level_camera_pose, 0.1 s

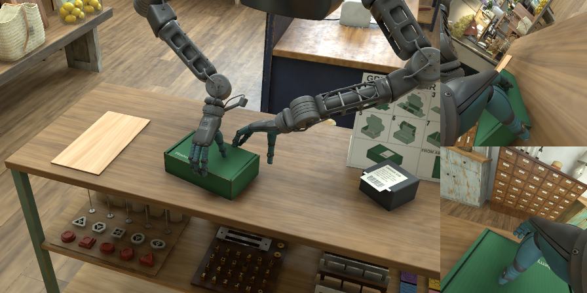R -12 850 1149, 17 98 -10, -57 1 -82, 93, tips 15 -8 124, 21 100 125, 4 100 126, -12 100 121. L 114 869 1235, -29 95 -12, 80 17 -57, 96, tips 15 12 123, 21 -103 125, 4 -107 126, -13 -106 122. Base. Camera 1776, 1 57 82, 100 -1 0
R497713537517598490443501418093t500500500i500500500m500500500r500500500 L528717559471595488580517443096t500500500i500500500m500500500r500500500 B500500500

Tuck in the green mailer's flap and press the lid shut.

R497713537516598488443499418092t500501501 L530720558477596487582512443096t500501500i500498499m500501500r501523503
